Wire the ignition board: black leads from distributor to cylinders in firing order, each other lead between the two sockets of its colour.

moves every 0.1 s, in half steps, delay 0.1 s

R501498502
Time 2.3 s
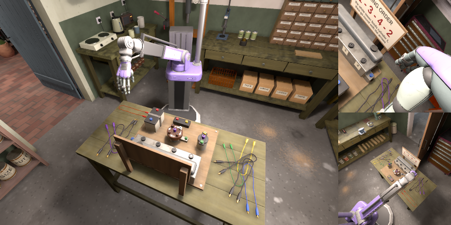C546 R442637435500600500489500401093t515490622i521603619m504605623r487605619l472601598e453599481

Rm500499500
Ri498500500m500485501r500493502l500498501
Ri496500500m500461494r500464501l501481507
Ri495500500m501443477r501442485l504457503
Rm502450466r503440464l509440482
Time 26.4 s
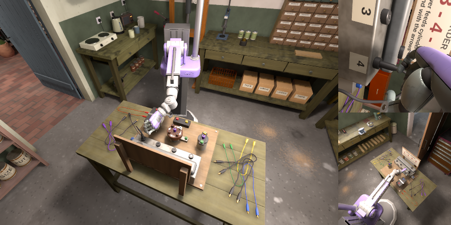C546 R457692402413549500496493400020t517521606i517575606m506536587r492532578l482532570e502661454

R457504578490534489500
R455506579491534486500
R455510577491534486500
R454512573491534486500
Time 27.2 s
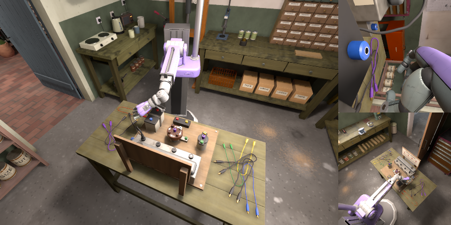C546 R439697435433567531447486416020t517521606i517575606m506536587r492532578l482532570e491660468

R451522555490532484500
R455522554491532486500t500501499i500498500
R458524551493534486500t501505499i501495500
R461526547493534486500i501495500
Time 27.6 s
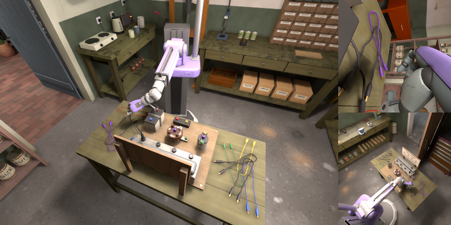C546 R429702447450577540427488433020t517521605i517575606m506536587r492532578l482532570e481660472

R465528544491532486500t500504499i501495500
R466530542491532486500
R469532538492534488500
R470534536492534488500t500499500i500498499
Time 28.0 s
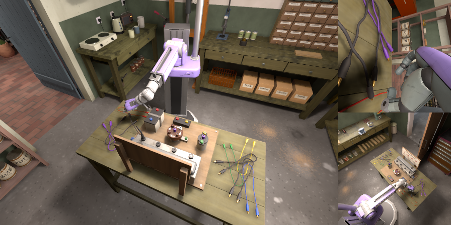C546 R422709457470584544412493453012t517526604i518569606m506536587r492532578l482532570e471662473

R474538534492532488500t500503499i501494497m500499497r500499497l501500498
R477544531494530489500t501500500i500499500m500500499r499500500l500500501
R484548522497520492500t500501500i500499500l500500501
R493544509499508498500i499503501m500501502r500500501
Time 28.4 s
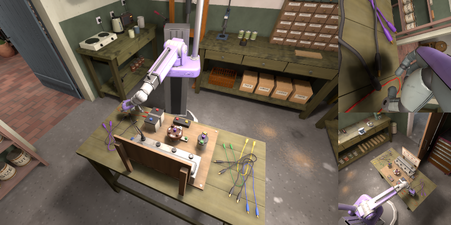C546 R417718465488589545403499477008t518528604i518565604m506536585r492531577l482532569e461666473

R499528504
Rm500500501
R500500500
hold
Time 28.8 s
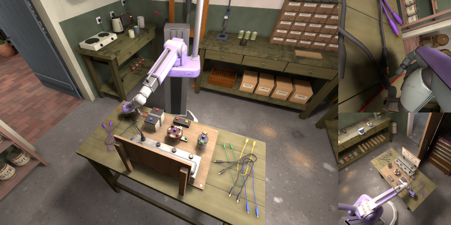C546 R416725466491589545402500480010t517528604i518568605m506536587r491531578l482532570e460671473

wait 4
R503500501
hold
hold
hold
R496504501504494501500t500499500i500501500
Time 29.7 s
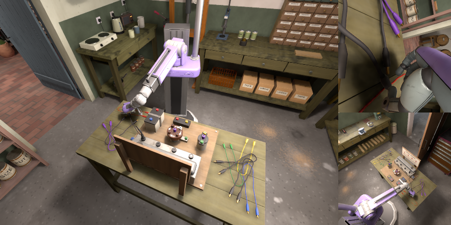C546 R417725466491589545402500480010t517528604i518568605m506536587r491531578l482532570e460671473

R496510501510486503500
R496516501512480504500
R496518501515478506500
R496520501512484504500
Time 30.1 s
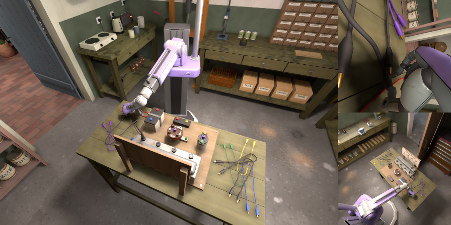C546 R416727466485586549404500471011t517527604i518569605m506536587r491531578l482532570e461674473

R498522501510488503500
R501514502
hold
Rt500503500i500499501
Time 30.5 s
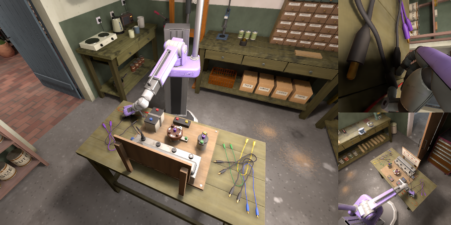C546 R415730466478582553407499462010t517527604i518567604m506536587r491531578l482532570e462679474

Rt500502500r500500499
Rt501507497i501494498m500499497r500499497l501500498
Rt501513495i502488495m500498496r500499496l502499496
Rt501515494i502487494m500498496r500499496
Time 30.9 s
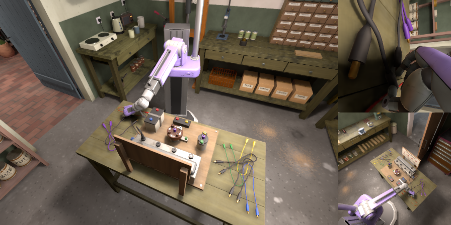C546 R415731466478582553407499462005t518530603i518564603m506536586r492531578l482532570e462679474

Rt499497501i499504503m500501503r500501502l500501502
Rt500496502i499506504m500501503l500501502
Rt500495502i499507504l500501502
Rt500498502m500501501l500501502
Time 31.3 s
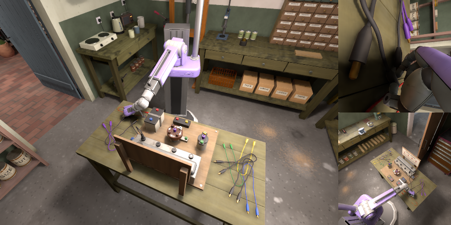C546 R415731466478582553407500462001t518533603i518562604m506535586r492531578l482532569e462679474

Ri499504502
hold
Rt500500499l500500501
hold
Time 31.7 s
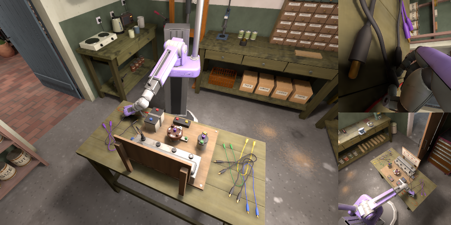C546 R415731466478582553407499462005t518531605i518566606m506536587r492532579l482533570e462679474

hold
R502504493i500501500
R502506489t500501500i500499499
R501506491t500505501i501495499
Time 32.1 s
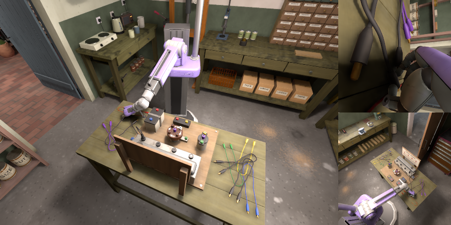C546 R416731466478582553407499462005t518531604i518566605m506536587r492532579l482532571e462679473

hold
Rt500503500i501495499
Rt500500499i500498499r500499499
Rt500505496i501493496m500499497r500499496l501499497
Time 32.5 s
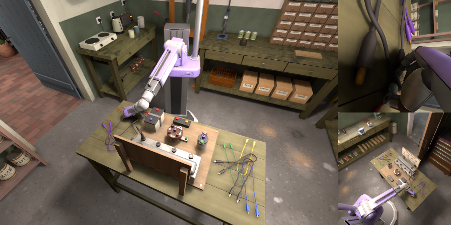C546 R416732465478582553407500462000t518534605i519562605m506536587r492532579l482532571e462680472

Rt501507495i502492495m500498496
Rt501504498i501496498m500498496r500499496l502499496
R501496502t501506498i501495498m500498496r500499496l502500496
R500484500m500498496r500499496l502500496
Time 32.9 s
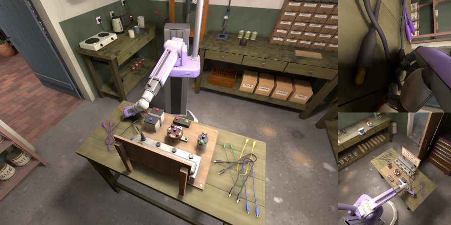C546 R416732465478582553407500462000t518534603i519561604m507534583r492531575l483531566e462680472

R500470500m500499496r500499496l501499496
R500464500m500499496r500499496l500499496
R500464500t500505497m500499496r500499496l500499496
R500476500m500499496r500499496
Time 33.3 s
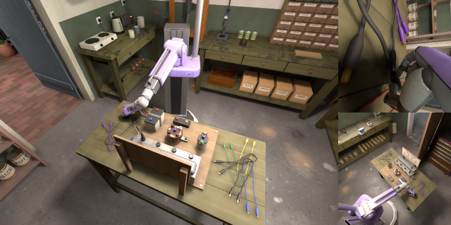C546 R416726465478582553407500462000t518534604i519561604m507533578r492529570l483530561e463676472

Rm500499496r500499496l501500498
Rm500500496r500500496
hold
R501496502m500500497r500500497l500501499
R503480497497500497500
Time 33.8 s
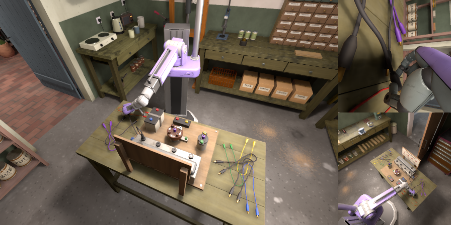C546 R416724465478582553407500462000t518535604i519561604m507532572r492529566l484530558e463673472

R506462487494498494500
R513456470487498486500m500501499r499500497
R520454455478496478500
R528454448474494475500t501506497i501494497
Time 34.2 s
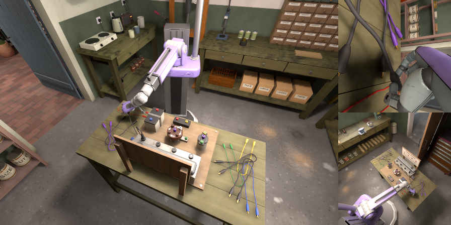C546 R418717461482586549408503462000t518535604i519561604m507532570r492528565l483531556e462666472

R533456444472492476500t501507496i501492496
R543456441472490476500t501508495i501491495
R553456439472488476500t501510495i502490495
R563458438471486476500t501511494i502489494
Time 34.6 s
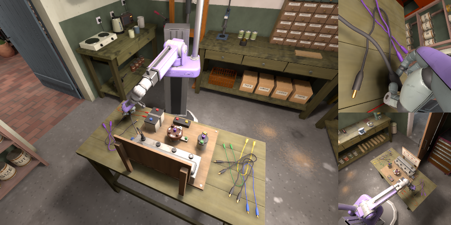C546 R425708448497595530411511455000t518535604i519561604m507533570r492528564l483531556e462653470

R568458438473484478500t501512493i502488493
R571458437473484478500
R575460436473484478500
R574464440475484477500
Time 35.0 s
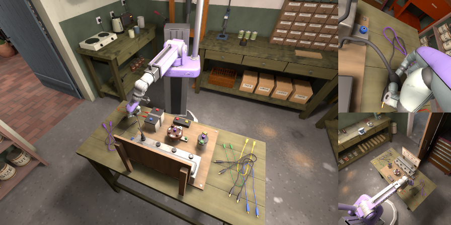C546 R441699433510599511419515443000t518535604i519560604m507533570r492528564l483531556e466644469

R574464440472484476500
R573466443472482476500
R572468445472482476500
R571472448472484476500
